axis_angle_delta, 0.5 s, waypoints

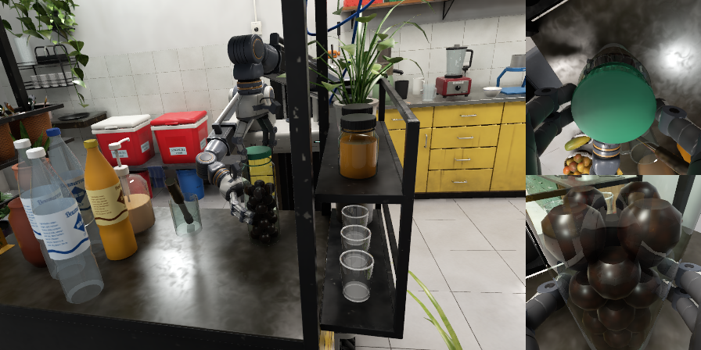R 632 -60 977, 55 76 -34, 81 -58 0, 80, tips 0 -47 145, 12 50 147, -12 50 147. L 634 -59 1142, 0 -1 -100, 83 -55 0, 68, tips 0 44 145, 12 -41 146, -12 -41 146. Camera 1443 102 1404, -91 -17 -37, -14 99 -9

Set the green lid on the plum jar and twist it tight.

right gripper: 6.5; thumb: 0.0 3.2 -0.6; index: 0.0 -2.6 -0.2; middle: 0.0 -2.5 -0.2
left position: 0.0 0.0 -0.7; gripper: 5.3; thumb: 0.0 -3.2 -0.6; index: 0.0 2.7 -0.6; middle: 0.0 2.7 -0.6
